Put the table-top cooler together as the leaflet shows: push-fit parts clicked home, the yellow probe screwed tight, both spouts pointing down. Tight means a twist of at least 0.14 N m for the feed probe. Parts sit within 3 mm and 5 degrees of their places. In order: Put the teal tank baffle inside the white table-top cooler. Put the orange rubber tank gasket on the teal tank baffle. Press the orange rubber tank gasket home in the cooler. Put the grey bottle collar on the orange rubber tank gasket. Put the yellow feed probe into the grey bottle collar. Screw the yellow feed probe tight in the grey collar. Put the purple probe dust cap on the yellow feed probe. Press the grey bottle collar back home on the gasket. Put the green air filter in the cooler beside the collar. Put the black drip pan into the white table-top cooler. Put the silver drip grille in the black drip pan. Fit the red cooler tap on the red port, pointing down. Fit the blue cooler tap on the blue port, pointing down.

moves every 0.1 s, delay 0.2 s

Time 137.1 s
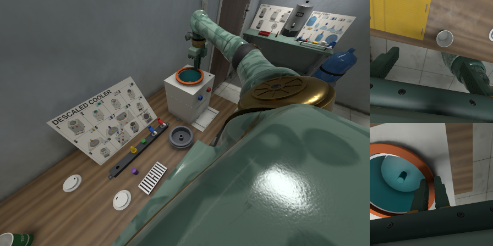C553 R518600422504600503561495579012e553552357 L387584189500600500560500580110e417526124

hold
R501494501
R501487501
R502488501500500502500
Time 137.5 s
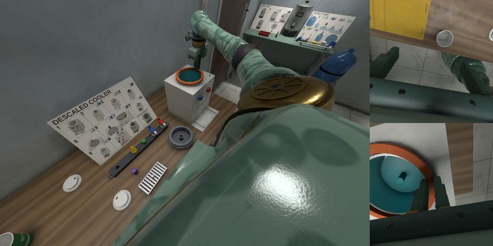C553 R518600422504600504561495579012e553552357 L387584189500600500560500580110e417526124

R502495501499500504500
hold
R500500500499500501500
hold
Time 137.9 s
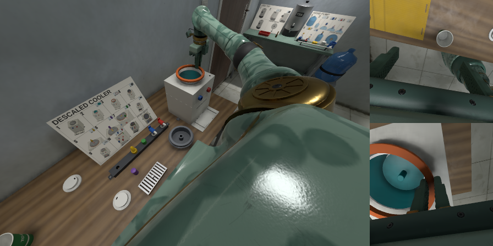C553 R519596422501600504561497579012e553551357 L387584189500600500560500580110e417526124

hold
hold
R501499500
R500500500501500499500
R500502499503500497500
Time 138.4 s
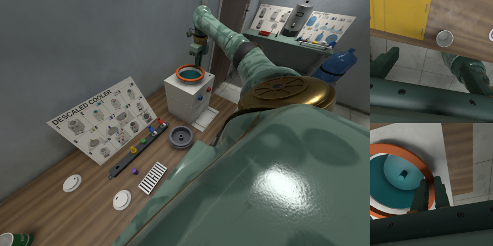C553 R519596422501600503561497579012e553551357 L387584189500600500560500580110e417526124

R499504498504500497500
R500506498
R500506499
R501505500500500500500
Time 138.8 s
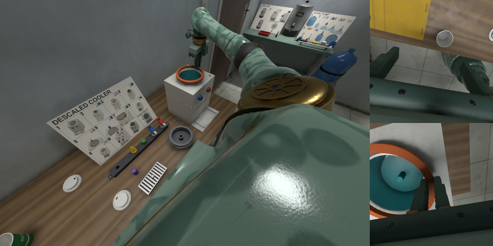C553 R519598422504600507561492579012e555552357 L387584189500600500560500580110e417526124

R501505501
R501504501
R501503500
hold
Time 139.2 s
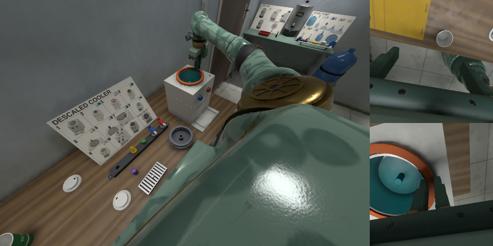C553 R519600422504600507561492579012e555552357 L387584189500600500560500580110e417526124

hold
R500500500500500500500
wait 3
R500500500500500500514
R500500500500500500513
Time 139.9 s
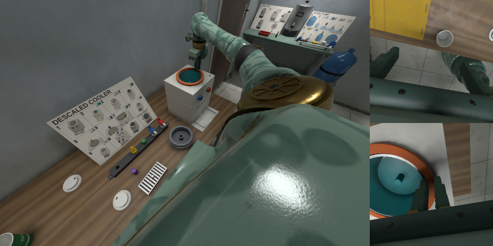C553 R519601422504600507561492579012e555552357 L387584189500600500560500580110e417526124

hold
hold
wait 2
R500491497
R497483492
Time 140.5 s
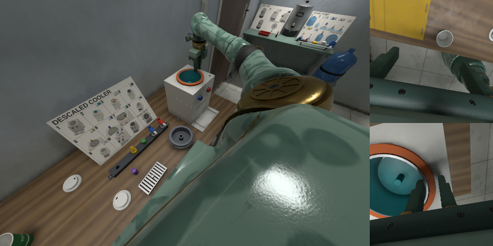C553 R519601422504600507561492579025e555553357 L387584189500600500560500580110e417526124

R488482481
R480485469500499500505
R476487462499499500500
R474490458498499500506
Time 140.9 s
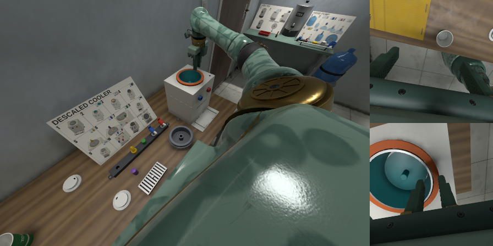C553 R515595416504600508561492579025e559550356 L387584189500600500560500580110e417526124

R473494456
R474497455498500500505
R475501455498500501500
R476505455498500501505
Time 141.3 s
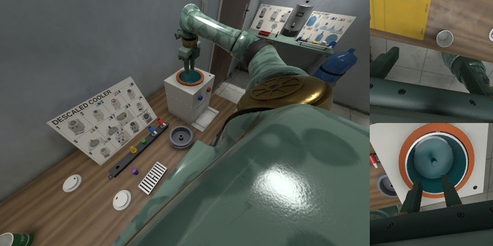C553 R504591398504600507560492580040e562548355 L387584189500600500560500580110e417526124

R478511455498499501500
R480516455498499501506
R484523457
R488530461498500500503
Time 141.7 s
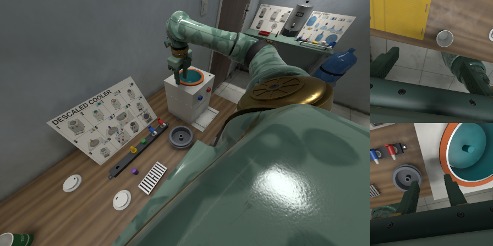C553 R494594379503600506559493580051e562550355 L387584189500600500560500580110e417526124

R493536465498500501500
R497540470498500501500
R501543474498500501500
R504544477
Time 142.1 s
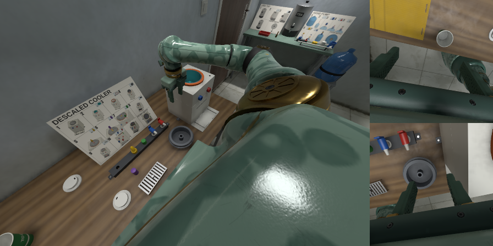C553 R490608363502600504559495580054e561555354 L387584189500600500560500580110e417526124

R507545480499500501500
R509546482
R509545483499501501500
R509543484
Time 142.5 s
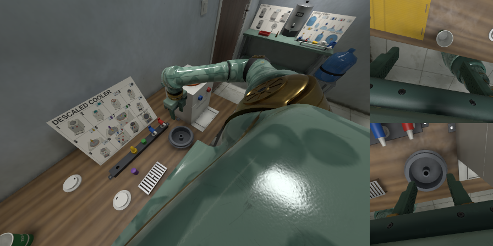C553 R492628353502600502560497580054e563562352 L387584189500600500560500580110e417526124

R509538486
R507530488499500501500
R505522490
R503516493
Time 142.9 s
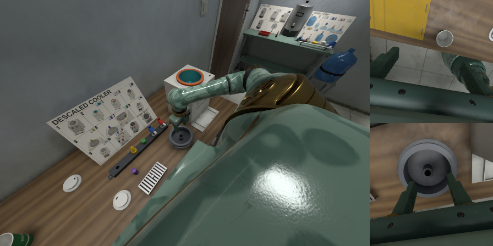C553 R496646346501600501560498580054e564568349 L387584189500600500560500580110e417526124

R502508496
hold
hold
hold
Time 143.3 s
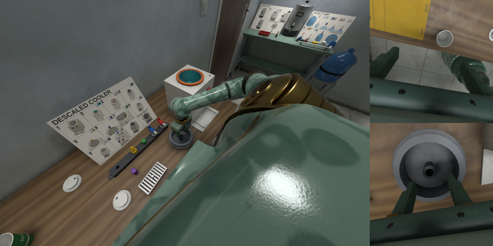C553 R497651343501600500560499580054e565570348 L387584189500600500560500580110e417526124

R497509502500501500500
R495519503
R497524501
R499525500
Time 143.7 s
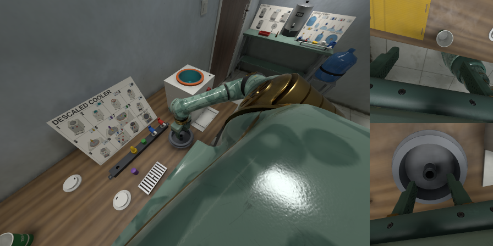C553 R496655344501600500561499579054e563573347 L387584189500600500560500580110e417526124

R500521500
R500515500
R500508500
hold
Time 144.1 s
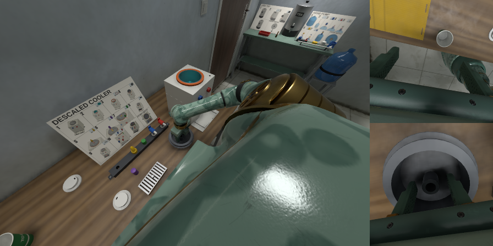C553 R496665344501600500561499579054e561578345 L387584189500600500560500580110e417526124

hold
R500499500500500500460
R500499500500500500460
R500500500500500500460
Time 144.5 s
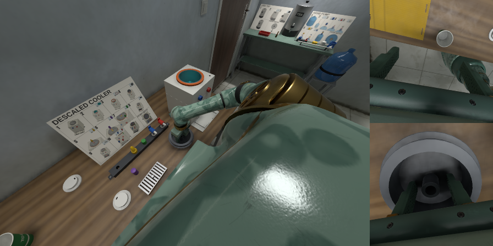C553 R496665344501600500561499579049e561578345 L387584189500600500560500580110e417526124

R501500500500500500490
R501500500500500500490
R500500500500500500490
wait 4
R500490500
R500480500
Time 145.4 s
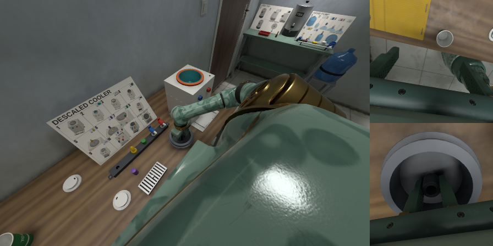C553 R496665344501600500561500579028e561578345 L387584189500600500560500580110e417526124

R498471501
R495464501
R492457503
R490452505500501500500
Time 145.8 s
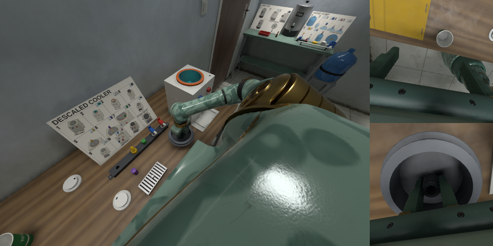C553 R495656344500600500561500579028e562572347 L387584189500600500560500580110e417526124

R489450507
R489450508500501500500
R490450510
R491450512
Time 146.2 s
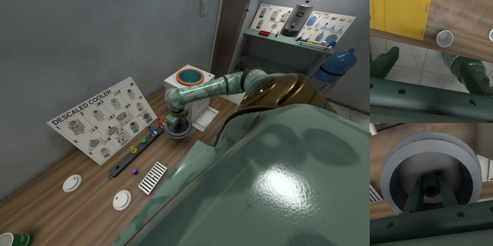C553 R491635347500600501562499579028e562564351 L387584189500600500560500580110e417526124

R492450514500501500500
R494451517
R498453521
R501455526499501500500
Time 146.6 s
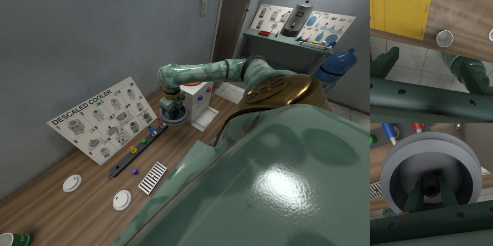C553 R487614352500600501563499578028e560557354 L387584189500600500560500580110e417526124

R506459532
R510466536
R515474540501500500500
R519482543
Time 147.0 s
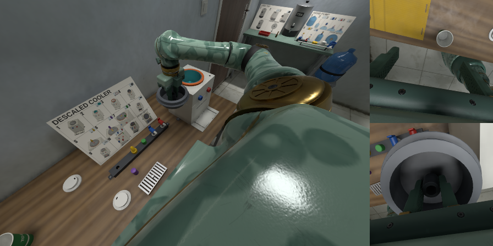C553 R488596365500600500563500577028e560549356 L387584189500600500560500580110e417526124

R522489545
R522494545501499500500
R523498545
R522501543501499500500e497505500
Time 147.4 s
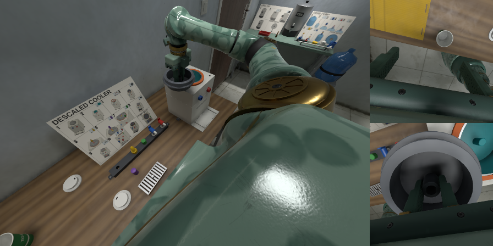C553 R496589384500600500563500578028e562547355 L387584189500600500560500580110e417526124

R520503538
R516504531501499500500
R512502524502499500500
R508501516
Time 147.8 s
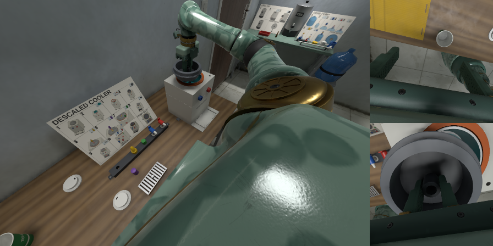C553 R505590401499600500562501579028e560549356 L387584189500600500560500580110e417526124

R504500508
hold
hold
hold
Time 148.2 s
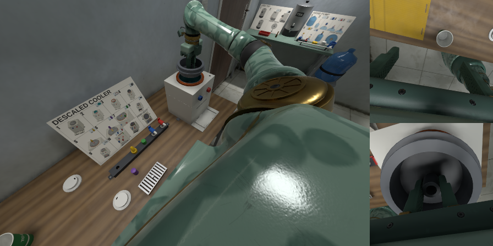C553 R508591407499600501561500579028e559549356 L387584189500600500560500580110e417526124

R500506500
R500513500499499499500
R500515500
R500512500
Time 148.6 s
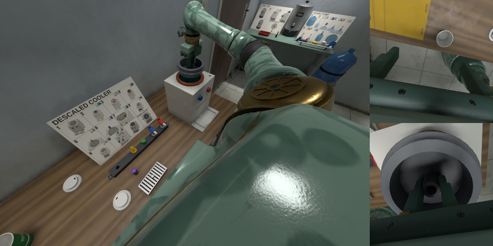C553 R508593408500600501561499579028e558550356 L387584189500600500560500580110e417526124

R500510500
R500507499
R500504500
hold
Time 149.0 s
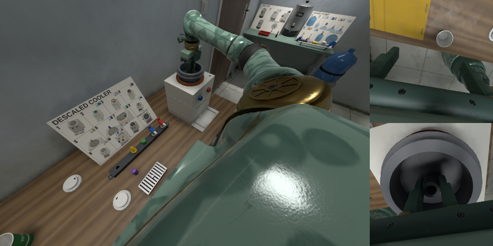C553 R508598408500600500560500580028e558552356 L387584189500600500560500580110e417526124

R501499500
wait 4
R501498500
hold
hold
hold
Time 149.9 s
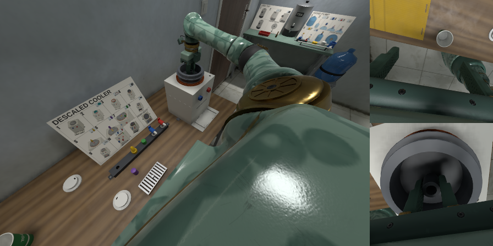C553 R508599408500600500560500580027e558552356 L387584189500600500560500580110e417526124

R501505500
R501510500
R500512500
R500512500
R500512501
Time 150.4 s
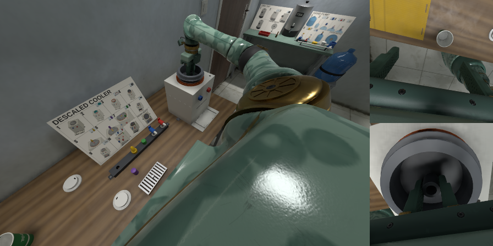C553 R508602408500600500560500580027e559553356 L387584189500600500560500580110e417526124

R501510501
R501508501
hold
hold
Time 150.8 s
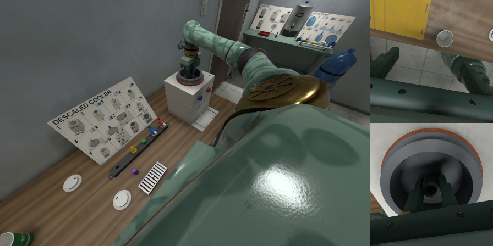C553 R508605408500600500560500580028e558555356 L387585190500600500560500580110e417526125

R501502502
R501498501
hold
R501497501
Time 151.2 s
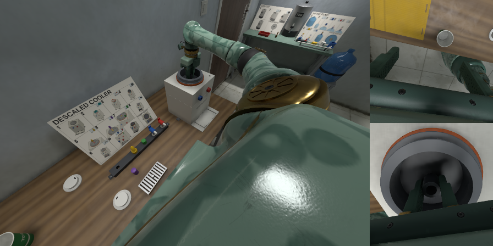C553 R508605408500600500561500580027e558554356 L387585189500600500560500580110e417526124

hold
hold
R501498501
R501499500500500499523
hold
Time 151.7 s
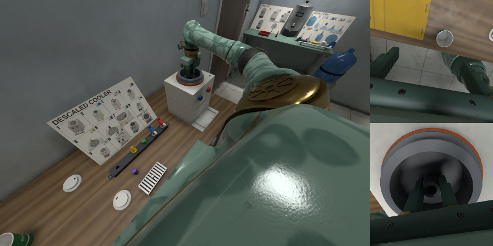C553 R508605407500600500561500580027e558554355 L387584189500600500560500580110e417526124

hold
hold
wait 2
R500500500
R500498500
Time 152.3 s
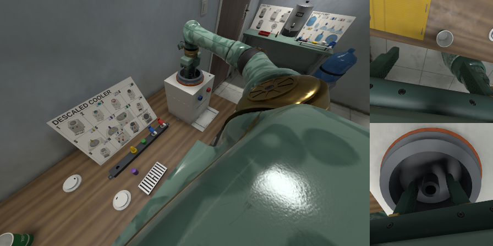C553 R508605407501600500561499580050e558554355 L387584189500600500560500580110e417526124

R500489500
R500479499
R499471497
R496469493
R487475481
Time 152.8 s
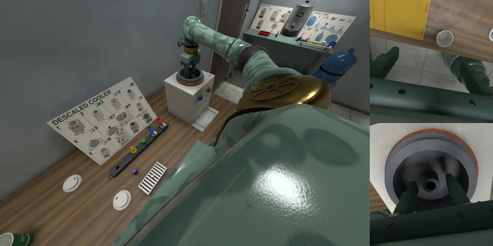C553 R508599407501600500561499580050e558551356 L387584189500600500560500580110e417526124

R477484469
R471491461
R470494459
R469498458
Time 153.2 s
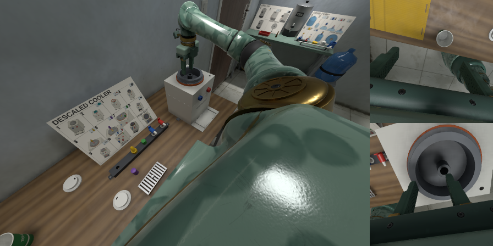C553 R501589398501600501561499580050e558549356 L387584189500600500560500580110e417526124

R469503459499499501503
R468507460
R468511460
R469516461499500500500
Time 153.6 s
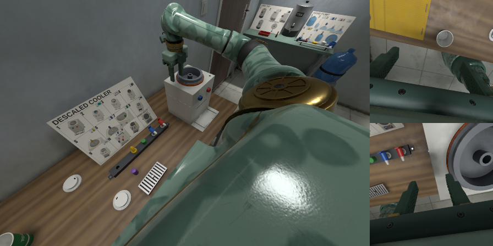C553 R487589380501600501560499580053e554550357 L387584189500600500560500580110e417526124

R470520463e476517500
R471525466
R472529469
R473532471
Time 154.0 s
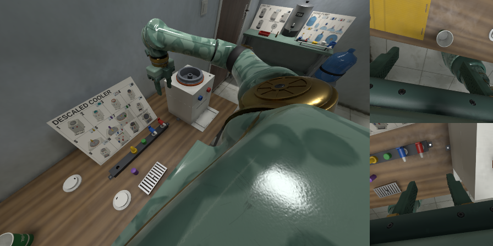C553 R474597364501600501560499580053e544557358 L387584189500600500560500580110e417526124

R474534472
R475535474
R475537475
R475537476e476529485
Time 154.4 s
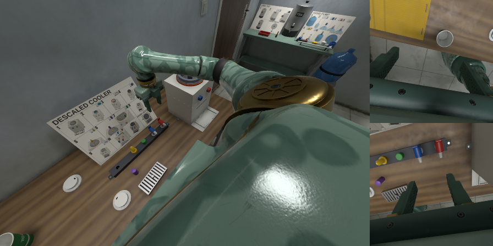C553 R462611351501600501560499580053e533566355 L387584189500600500560500580110e417526124

R475536476
R474535474
R472533473
R471530472500501501500
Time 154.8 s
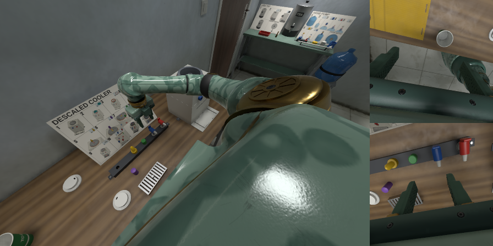C553 R451627340501600500560499580053e522577347 L387584189500600500560500580110e417526124

R472525472
R474520474
R478515478500500500500
R483510484
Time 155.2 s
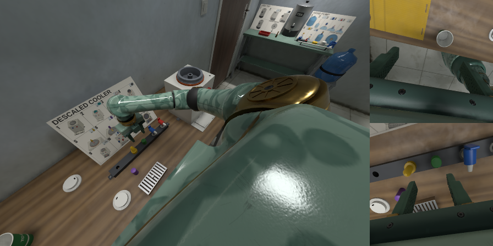C553 R439639327501600500561499580053e509584338 L387584189500600500560500580110e417526124

R489506489
R495502494
hold
R500500500
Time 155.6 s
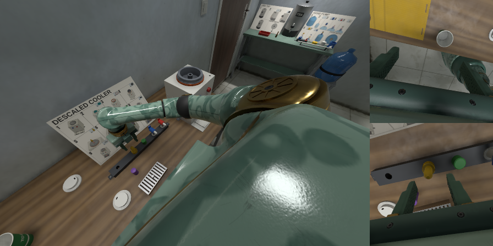C553 R432643321501600500561499580053e503585334 L387584189500600500560500580110e417526124

R500500500
R500501500
R500507500
R499516501
R499524501
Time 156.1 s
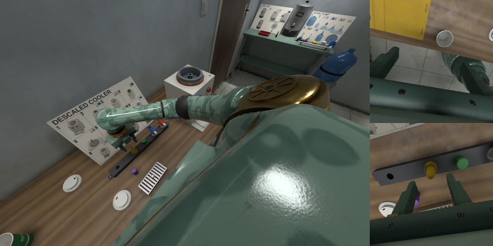C553 R432644321501600500561499580053e503586333 L387584189500600500560500580110e417526124

R500527500500500501500
R501526500
R500522500
R500517500
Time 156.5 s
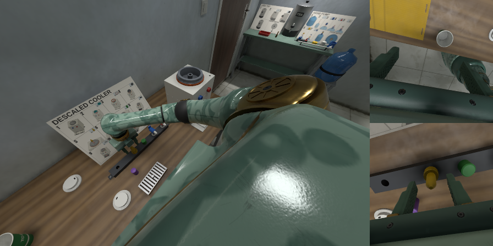C553 R432655321501600500561500580053e503589330 L387584189500600500560500580110e418526124

R501513500
hold
R500501500
hold
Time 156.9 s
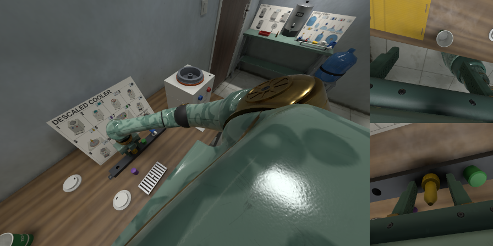C553 R432662321500600500561500580053e503591327 L387584189500600500560500580110e417526124

R500500500500500500460
R500500500500500500460
R500499500500500500460
R500499500500500500471
hold
